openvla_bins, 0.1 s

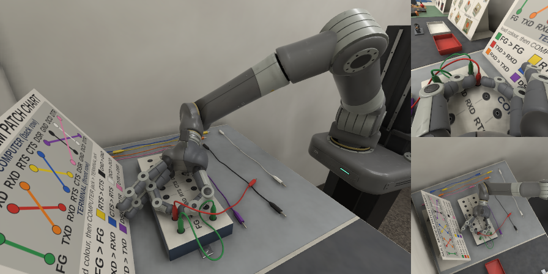R -66 158 429, -13 78 -61, -99 -10 8, 8, tips 0 -19 159, 30 98 175, 0 12 161, -30 102 173. Base. Camera 1213, 1 -89 -46

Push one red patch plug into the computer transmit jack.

128 125 126 128 130 129 30 128 128 128 128 135 124 128 129 128 128 135 123 128 128 128
